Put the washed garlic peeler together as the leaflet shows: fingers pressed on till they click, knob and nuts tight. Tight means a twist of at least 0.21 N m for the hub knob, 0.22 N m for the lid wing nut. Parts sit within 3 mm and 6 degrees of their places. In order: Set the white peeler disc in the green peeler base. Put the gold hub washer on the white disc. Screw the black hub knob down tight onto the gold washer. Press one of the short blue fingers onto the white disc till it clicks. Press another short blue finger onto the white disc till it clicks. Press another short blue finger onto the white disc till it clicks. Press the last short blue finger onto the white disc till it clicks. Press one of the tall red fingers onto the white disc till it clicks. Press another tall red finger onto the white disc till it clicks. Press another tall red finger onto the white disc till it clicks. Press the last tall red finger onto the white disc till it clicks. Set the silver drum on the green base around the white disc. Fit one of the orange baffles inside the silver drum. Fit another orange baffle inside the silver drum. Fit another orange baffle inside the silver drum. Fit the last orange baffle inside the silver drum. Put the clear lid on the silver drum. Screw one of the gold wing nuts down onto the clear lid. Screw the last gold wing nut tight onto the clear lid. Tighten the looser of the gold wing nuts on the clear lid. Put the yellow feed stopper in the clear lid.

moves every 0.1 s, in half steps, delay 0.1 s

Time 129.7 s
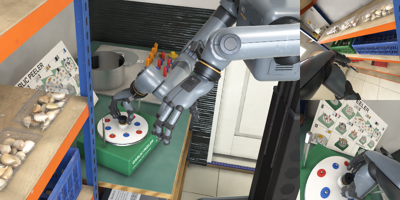C532 R481705543500600500423500564045t517516623i526577624m506577625r487540566e546671604 L520640447500600501581500559096t517513622i529394623m506393625r482393621e628579451

R500500500500456500500
R500500500500410500500e491506596
R503500503500394500500
R503500503500394500500
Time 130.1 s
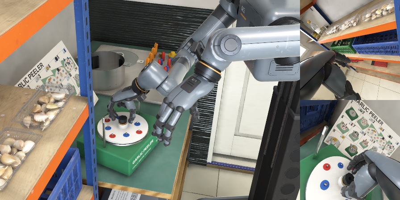C532 R481705543500600501403500526045t517516623i526577624m506577625r487540566e544671614 L520640447500600501581500559096t517513622i529394623m506393625r482393621e629579451

R504500501498394500500e486476601
R502500498498394500500
R502498500498394500500
R502498502498394498500
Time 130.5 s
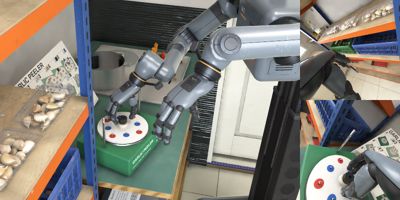C532 R481705543500600501414501449045t517516623i526577624m506577625r487540566e541667635 L520640447500600501581500559096t517513622i529394623m506393625r482393621e629580451

R500498502498396498500
R500498502498398500500
R498498502498398500500
R498498500498402498500
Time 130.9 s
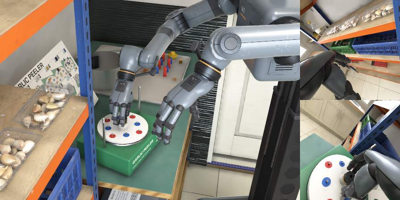C532 R481705544499600502485502401045t517516623i526577624m506577625r487540566e530650643 L520640447500600500581500559096t517513622i529394623m506393625r482393621e629580451

R500496498497434497500
R500494498497474497500
hold
R500498500500500500500
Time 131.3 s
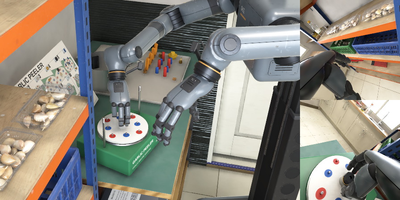C532 R481705544500600500514500401045t517516623i526577624m506577625r487540566e527646638 L520640447500600501581500559096t517513622i529394623m506393625r482393621e629580451

R500500500t500502501i500499501m500498500
Rt500505501i500496501m500495500
Rt500505500i500495500m500495500
Rt500505500i499494500m500495500
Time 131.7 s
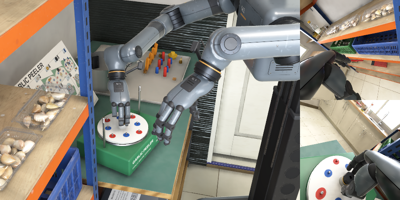C532 R481705544500600500514500401039t517519624i526575625m506574625r487540566e527646638 L520640447500600501581500559096t517513622i529394623m506393625r482393621e629580451

Rt500505500i499494500m500495500
Rt500505500i499494500m500495500
Rt500505500i499493500m500495500
Rt500505500i499493500m500499500
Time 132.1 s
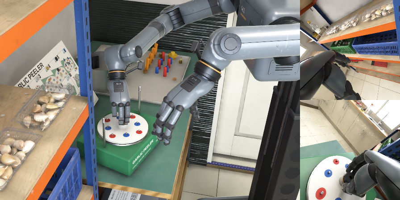C532 R481705543500600500514500401026t517525624i525567625m506568625r487540566e527646638 L520640447500600501581500559096t517513622i529394623m506393625r482393621e629580451

Rt500502499i500499499
Rt501511497i499493498m500494498r500500499
Rt502524492i499487496m500487495r500500497
Rt503530489i499483494m500484493
R500498502500502500500t503531488i499482494m500483493r500500497
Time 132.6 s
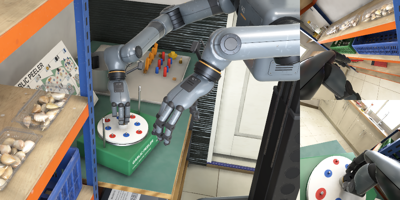C532 R481705543500600500514500401022t517528623i525565625m506567625r487540564e527646638 L520640447500600501581500559096t517513622i529394623m506393625r482393621e629580451

R500500502502534500500r500500497e516516518
R500500500502576500500t504533486i499482493m500482492r500500497e538544531
R498498502500598502500r500500497
R497498503498602502500i499483494r500500497e551562509
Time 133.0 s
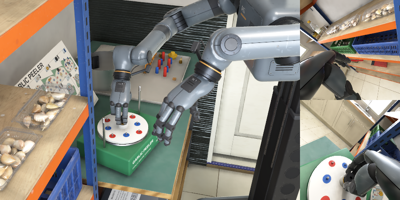C532 R482705543501600501477501403021t514528623i525564624m506567625r487540561e530651642 L521640447500600501581500559096t517513622i529394623m506393625r482393621e629579451

R495498503500604502500t508533486
R493498503500608502500
R493498505500610502500t511533486r500501499 L499500504
R492498508502610502500
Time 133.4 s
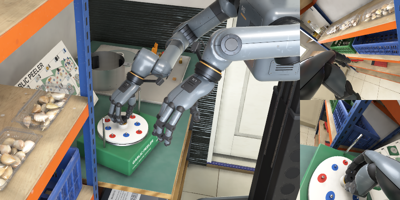C532 R482705542501600500416501446020t510529623i525562624m506569625r487540558e541665639 L521640447500600501581500559096t517513622i529394623m506393625r482393621e629579451

R492498510502612500500t515533486i499486495m500479491r500501499e516532411
R493498513502614500500e502514406
R495498515504614501500t518534486r500501499e500500400 L499498506
R496498520504612499500t507533486i499485494m500477491e503492392
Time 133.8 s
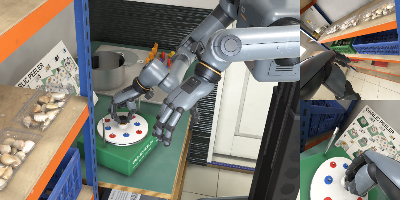C532 R480705540500600498406501534010t521536621i524556623m506569625r487542557e544672614 L520640446500600501581500559096t517513622i529394623m506393625r482393621e629579451

R503498523504584499500
R511498523502540498500t497519491i499490496r500501500 L505492513
Ri499489496m500480492
Rt497517492 L510492508
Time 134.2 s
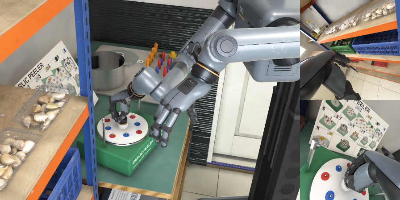C532 R478705541499600498424501565000t525546618i524555623m506565625r486543557e545670603 L519641446500600501581499559096t517513622i529394623m506393625r482393621e628579451

R519500516t498517492i499488495
Rt498509496i500494497m500491496 L509494506
Rt499499500i500499500m500500499
Ri500499499m500502500 L511494507
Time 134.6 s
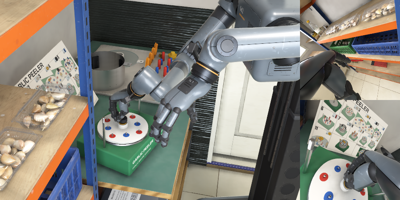C532 R478705542499600499425500566000t528548618i524558624m506564625r486543557e545670603 L519641446500600501581499559096t517513622i529394623m506393625r482393621e628579451

R516500510t496496501i500499499m500502500 L511494505
Rt496495501i500500499m500502500
R513502507502500498500t496493502i500500499m500503500
Rt493478505i501510500m500508500r500498504
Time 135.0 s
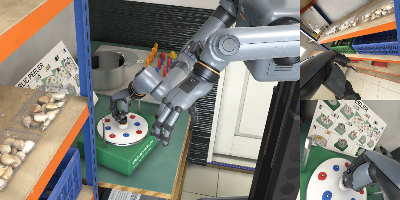C532 R479705543500600499426500567000t532548617i525560624m506567625r486543557e545670603 L520640447500600501581500559096t517513622i529394623m506393625r482393621e628579451

Rt489464507i502518501m500512500r500499505
Rt480458506i502517501m500509500r500499505
Rt477457504i501508501m500503500r500499505
Rt483477499i500501500r500499505
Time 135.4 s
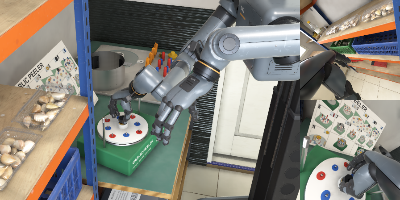C532 R480705544500600500426500567047t520514623i526578625m506578625r487541562e545670603 L520640447500600501581500559096t517513622i529394623m506393625r482393621e628579451

Rt499503500 L500500500
Rt505513502
Rt506513501
hold
